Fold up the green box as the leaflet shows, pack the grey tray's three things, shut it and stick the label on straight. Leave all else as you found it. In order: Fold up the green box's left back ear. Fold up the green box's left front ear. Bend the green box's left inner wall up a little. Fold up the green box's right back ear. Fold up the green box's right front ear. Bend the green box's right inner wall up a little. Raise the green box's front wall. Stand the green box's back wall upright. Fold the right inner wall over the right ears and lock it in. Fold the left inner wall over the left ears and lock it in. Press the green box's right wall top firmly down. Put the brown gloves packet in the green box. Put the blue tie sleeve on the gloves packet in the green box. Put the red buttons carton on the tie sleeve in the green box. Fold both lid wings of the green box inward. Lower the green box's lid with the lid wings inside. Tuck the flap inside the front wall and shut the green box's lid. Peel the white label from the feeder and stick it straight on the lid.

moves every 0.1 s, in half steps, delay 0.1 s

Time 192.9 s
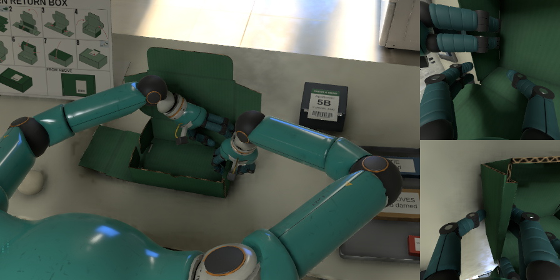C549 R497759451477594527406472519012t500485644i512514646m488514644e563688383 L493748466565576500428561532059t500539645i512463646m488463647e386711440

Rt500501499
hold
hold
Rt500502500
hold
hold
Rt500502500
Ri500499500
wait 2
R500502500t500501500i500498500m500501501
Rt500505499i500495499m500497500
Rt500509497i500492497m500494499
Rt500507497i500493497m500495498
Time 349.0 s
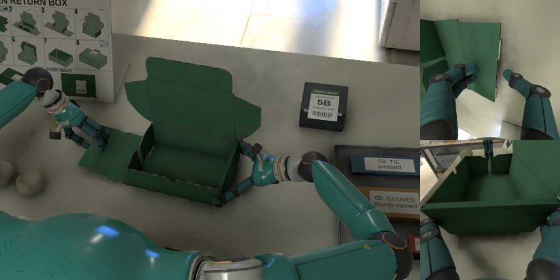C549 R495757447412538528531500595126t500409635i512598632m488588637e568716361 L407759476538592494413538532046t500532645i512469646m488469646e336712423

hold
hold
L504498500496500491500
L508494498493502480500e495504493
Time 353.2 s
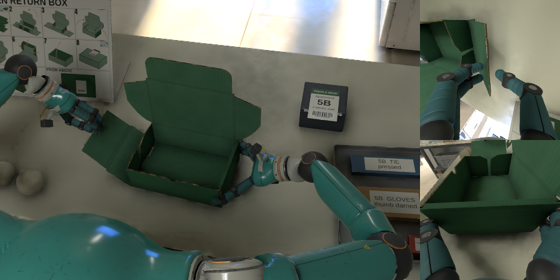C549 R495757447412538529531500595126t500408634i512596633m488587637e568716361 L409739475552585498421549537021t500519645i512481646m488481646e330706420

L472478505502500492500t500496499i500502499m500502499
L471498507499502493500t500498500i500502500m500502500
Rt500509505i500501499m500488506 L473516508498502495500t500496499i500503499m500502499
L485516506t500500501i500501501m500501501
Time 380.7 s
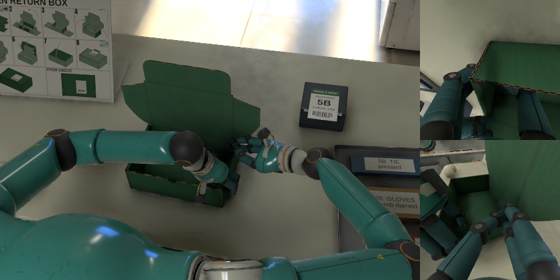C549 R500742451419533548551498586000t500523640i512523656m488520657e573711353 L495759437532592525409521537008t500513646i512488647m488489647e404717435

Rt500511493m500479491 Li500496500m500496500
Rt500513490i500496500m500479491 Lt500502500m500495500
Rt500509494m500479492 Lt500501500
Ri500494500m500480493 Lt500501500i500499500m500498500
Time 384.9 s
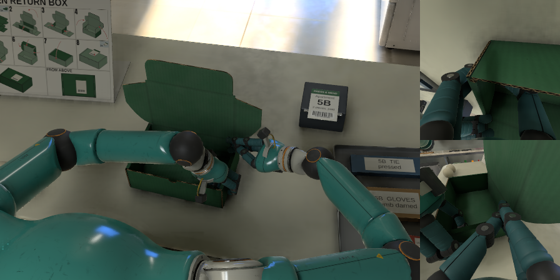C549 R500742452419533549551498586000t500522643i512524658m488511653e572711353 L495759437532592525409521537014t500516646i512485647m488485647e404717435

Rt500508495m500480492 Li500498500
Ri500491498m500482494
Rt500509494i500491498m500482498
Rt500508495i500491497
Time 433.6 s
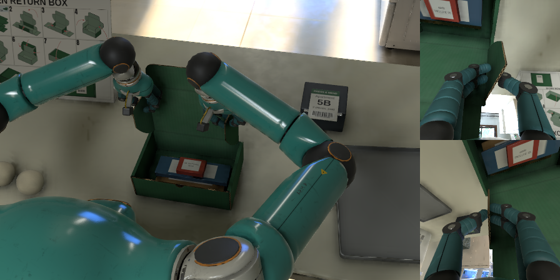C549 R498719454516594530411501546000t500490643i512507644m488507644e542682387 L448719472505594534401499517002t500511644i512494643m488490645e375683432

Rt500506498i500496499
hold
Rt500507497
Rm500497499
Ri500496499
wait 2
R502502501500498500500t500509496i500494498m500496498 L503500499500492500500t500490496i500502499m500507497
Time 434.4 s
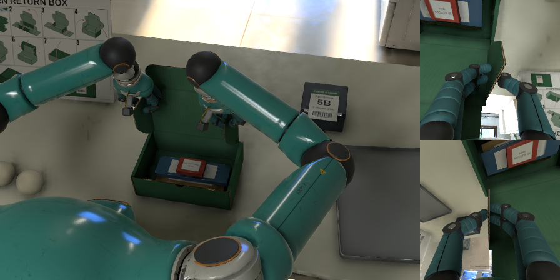C549 R498719454516594530411501546000t500490644i512507645m488506644e542682387 L448719472505594534401499517002t500511644i512494643m488490645e375683432

R503502499500494500500t500515494i500490496m500492497 L505500498500484500500t500485494i500506498m500511496
R505502498500490500500t500515493 L506500497500482500500t500485493m500512495
R505502498500490500500i500489495m500491496 L505500498500482500500t500486493i500506498m500513495
R504502500500492500500t500515492 L505500498500482500500t500486493i500507497m500513495
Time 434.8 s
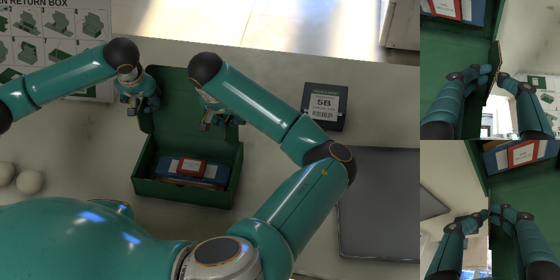C549 R498719454515594531409501542000t500491644i512507645m488505644e543681386 L448719471502594534400500508000t500509644i512495643m488490645e377683432

R504502500500490500500m500490496 L505500498500482500500
R504502500500490500500 L505500498500484500500
R504502500499492502500 L505500498500484500500t500485493
R503502499
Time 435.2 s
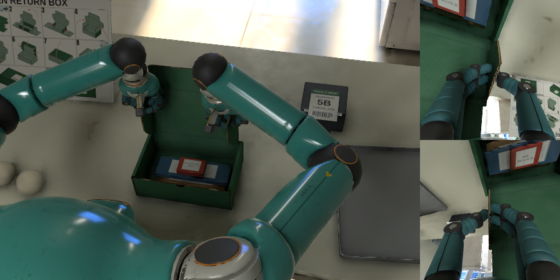C549 R499719454513594532407501536000t500491644i512506645m488505645e545681385 L449719471498594534400500495000t500509644i512496643m488491645e380684432

R503502499500498500500
R500502500
hold
R499504497501500498500 L500502500500496500500
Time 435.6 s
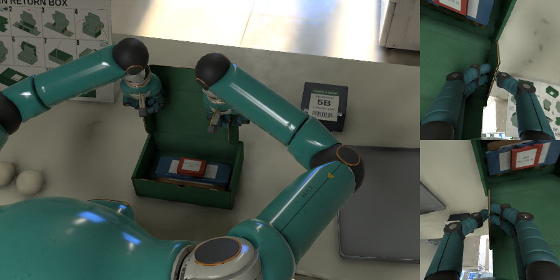C549 R499719454512594532406500534000t500491644i512506645m488505645e546681384 L450719470497594534400500492000t500509644i512496643m488492645e381684432

R498508487511500497500 L499504490511496497500
R495514476522500494500 L496508479522498494500
R493518471526500494500 L492510473526498494500
R493520471526500494500 L493512471527498492500
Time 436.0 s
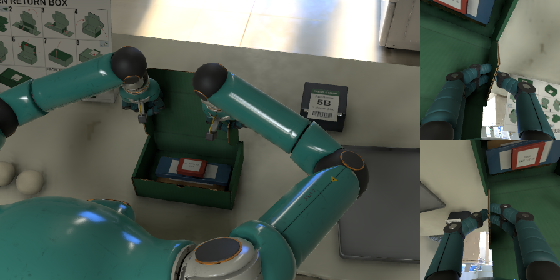C549 R499720452514590540406500534000t500491644i512506645m488505645e548683382 L449720468498591542400502491000t500509644i512496643m488492645e379686431

R492522473529500493500 L494514474527498492500
R494524474529500493500 L494516474527498492500
R493526475526500494500 L493518475527498492500
R495528476526500494500 L495520476526498494500
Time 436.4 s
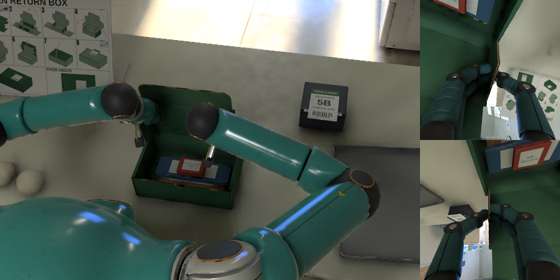C549 R498724446518579559406497533000t500491644i512506645m488505645e552689375 L448722462503579561401509492000t500509644i512496643m488492645e373691429

R494530478528500495500 L496522479526498494500
R496530479528500495500 L496524479527498492500
R495532481527500492500 L495524481527498492500
R495532484527500492500 L496526482527498492500
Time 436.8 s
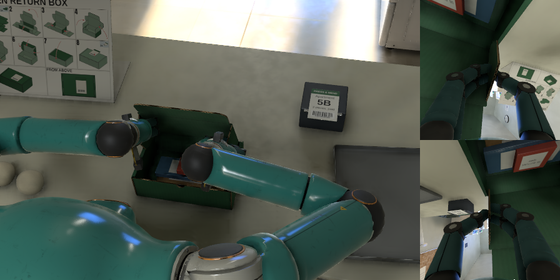C549 R497728442521564574406494532000t500491644i512506645m488505645e554696369 L447726457506564576401515495000t500508644i512495643m488492645e370697426

R495532484528500495500 L495526484527498492500
R494534485528500495500 L495526484527498492500
R496534486529500493500e492534477 L497528485527498492500e503524486
R497532489526500494500 L498526487525498493500
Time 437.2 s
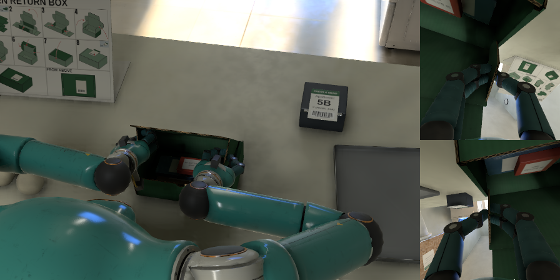C549 R496734438524546586405492531000t500491644i512506645m488505645e553704363 L446731453509546588402521499000t500508644i512495643m488492645e369703423

R497522494516500495500 L499516493515498494500
hold
hold
hold
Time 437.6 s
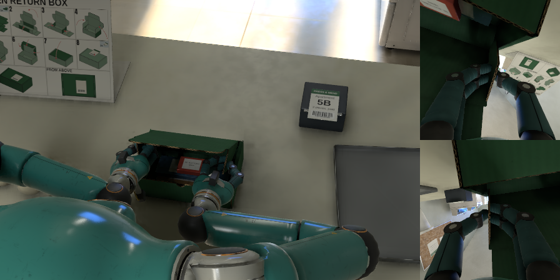C549 R496737437526533591405491530000t500491644i512506645m488505645e551708360 L445734451510534593403523502000t500509644i512495644m488492645e369706421

Rt500512495i500492497m500493497
Rt500504498i500497499m500498499
Rt500499500i500501500m500501500
Rt500498500i500502500m500502500
Rt500497500i500504500m500503500
Rt500497500i500505500m500505500
Rt500494500i500507501m500508501 L500502500
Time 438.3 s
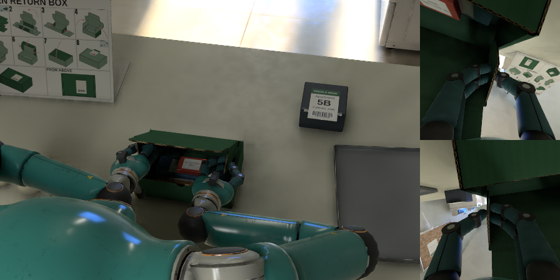C549 R496738437526534591405491530004t500487645i512509645m488508645e551709360 L445734452510534593403524502000t500508644i512495644m488492645e369706421

Rt500494500i500506501m500508501
Rt500494500i500505501m500506501
Rt500496501m500504501
Ri500502501
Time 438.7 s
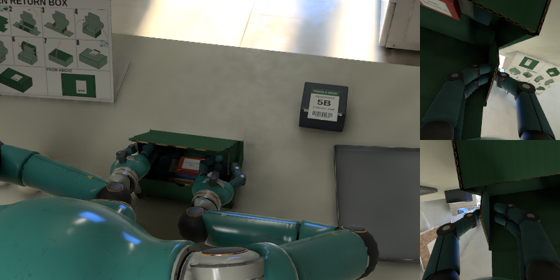C549 R496738437526534591405491530019t500479645i512515646m488516646e551709360 L445734452510534593403524501000t500508644i512495644m488491645e369706421

Rt500500501
Rt500503500
Rt500504500
R500498496t500500499i500504500m500504500
R493490475 Lm500513494
R491482456499500502500t500497499i500504500m500504500
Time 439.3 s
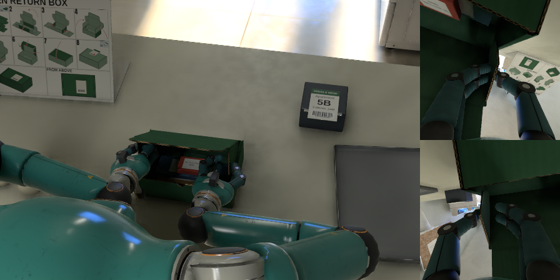C549 R495737436526533591405491530022t500479646i512518647m488518646e551709360 L445734452510535593403524501000t500508644i512495644m488491645e369706421

R509478452496506507500t500488500i500511500m500511500
R538476462491512511500t500480500i500518500m500518500
R569476475488520516500t500481500i500520500m500520500e542466471
R588472486486528522500
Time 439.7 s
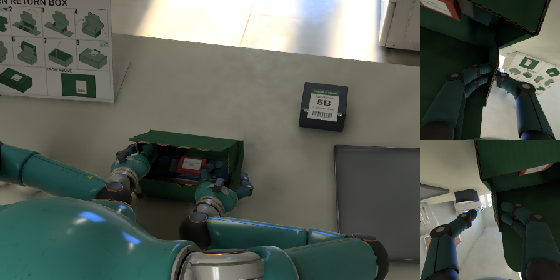C549 R500733426528540587408486536049t500465645i512531647m488531647e555708355 L445734451510535593403524501000t500508644i512495644m488491645e369706421

R583462496483532527500t500495500
R562452505480536532500
R528432520475544536500
R496418532472548542500e463464603
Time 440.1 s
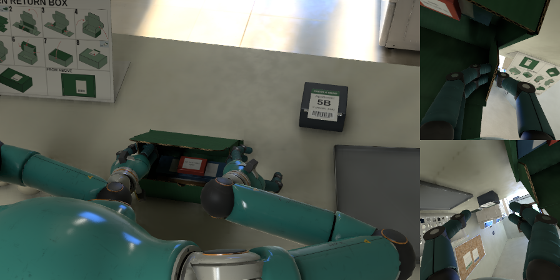C549 R517723426538559571425474561068t500457645i512542647m488542646e562699352 L445734451510535593403523501000t500508644i512495644m488491645e369706421

R476422535472546542500e469412616
R470428533474544538500e477380602
R458440534475542536500e467392583
R437460534474542538500e451420575
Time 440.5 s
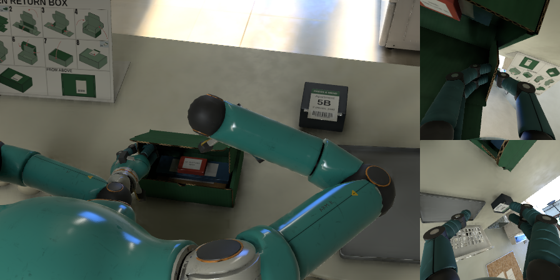C549 R511707432536582544460471587068t500457645i512542647m488542646e556682374 L445734451510535593403524501000t500508644i512495644m488491645e370706421

R418480536474540538500e440436570
R404496536476538535500e435440562 Lt500486493i500507498m500514493
R397502536479538534500e434438552
R395506535480538535500e434442543
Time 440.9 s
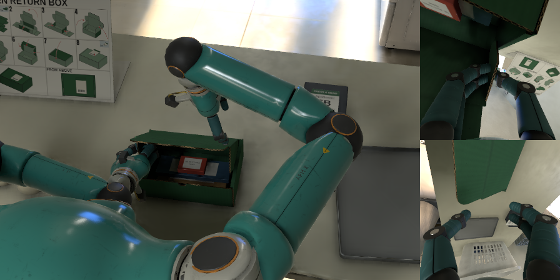C549 R491703439521596517495483598068t500457645i512542647m488542646e543666389 L445734451510535593403523501000t500508644i512495644m488491645e370706421

R409508531482534531500e442454534
R431510525486526524500e457480524
R454516516490516517500e471506516
R477526508495508509500e487518507
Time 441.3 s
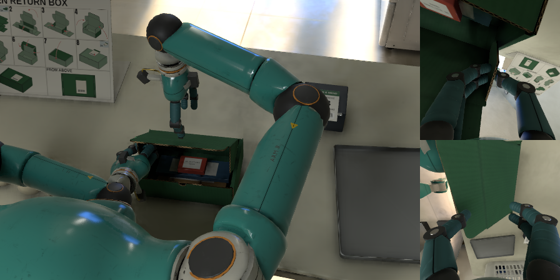C549 R473705445503600501520498598068t500457645i512542647m488542646e530657398 L445734451510535593403524501000t500508644i512495644m488491645e370706421

R491530504500502504500
R497532501
R500522500
R500510500500500500500
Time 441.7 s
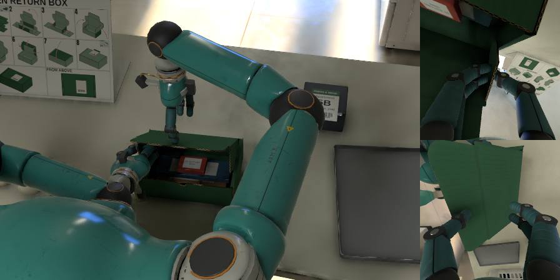C549 R470711446500600500522500598068t500457645i512542647m488542646e528660398 L445734451510535593403523501000t500508644i512495644m488491645e369706421

hold
hold
Lt500493497i500504498m500507497
Lt500499500i500501500m500501500
Lt500501500i500498500m500498500
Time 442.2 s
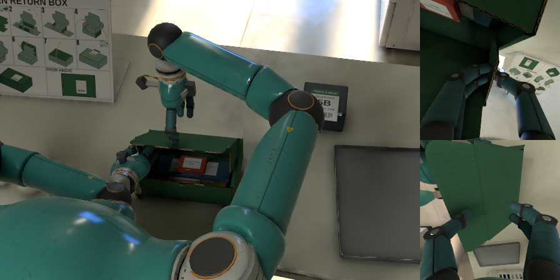C549 R470712446500600500522500597067t500457645i512542647m488542646e528661398 L445734451510535593403523501000t500509644i512495644m488491645e369706421

Lt500502500i500497500m500497500
Lt500503499i500495500m500496499
Rt500498500 Lt500505500i500492501m500494500
Lt500507500i500492502m500493501
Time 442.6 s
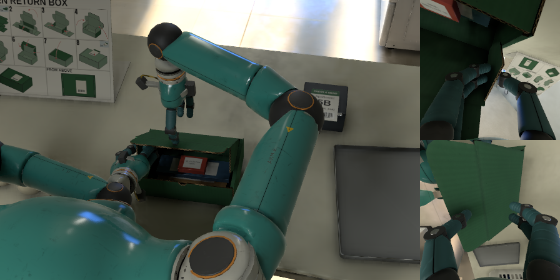C549 R470712446500600500522500598067t500458645i512542647m488542646e528661398 L445734452509535593403524501004t500512645i512493644m488489645e369706421

Lt500505501i500493502m500492502
Lm500493501
Rt500498501 Lm500494501
Li500498500m500495501
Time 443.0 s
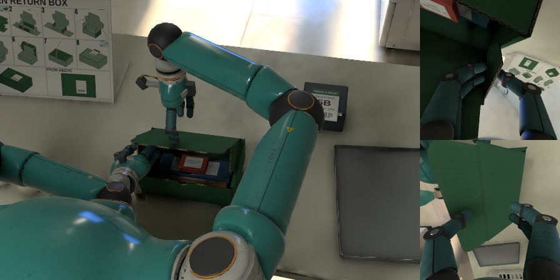C549 R470712446500600500522500598067t500458645i512542647m488542646e528661398 L445734452510535593403524501017t500518645i512485646m488483646e369706421

hold
Rt500498500 Li500499500
hold
L498496487500506500500t500504500i500496500m500494501
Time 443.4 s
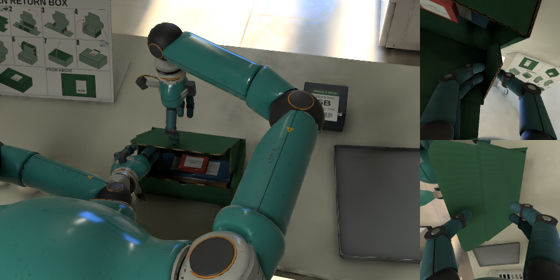C549 R470712446500600500522500598067t500457646i512542647m488542646e528661398 L445734451510535593403524501019t500518645i512483646m488480647e369706421

L490486465500514500500
Rt500498500 L481482452498516499500t500509500i500491500m500491500
L473482455496516500500t500508500i500492500m500495499
L453486474490512501500i500493500m500497499e440470501
